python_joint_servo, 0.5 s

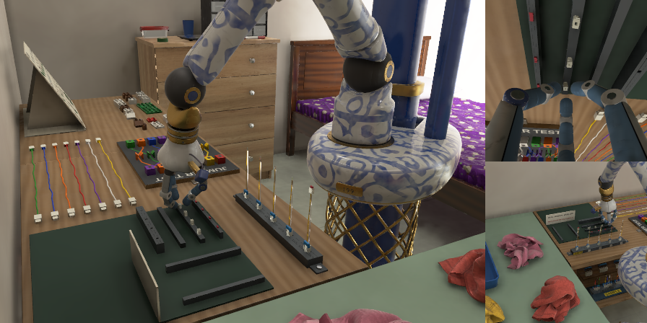R joints 10 41 -22 105 3 36 27, 446 -256 30, -9 -20 -98, 57 -81 11, 16, tips 0 -16 146, 14 8 147, -13 8 146. Torso joints 480. Camera 1073 298 430, -79 -50 -36, -54 84 1
arm.servo_j([0.168, 0.717, -0.385, 1.836, 0.046, 0.623, 0.464])
arm.gripper.move(0.016)
arm.move_thumb(0.000, -0.016, 0.146)
arm.move_index(0.014, 0.008, 0.147)
arm.move_middle(-0.013, 0.008, 0.146)
torso.move(0.480)

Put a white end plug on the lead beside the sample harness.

arm.servo_j([0.173, 0.723, -0.381, 1.840, 0.046, 0.610, 0.457])
arm.move_thumb(0.000, -0.016, 0.147)
arm.move_middle(-0.014, 0.008, 0.146)
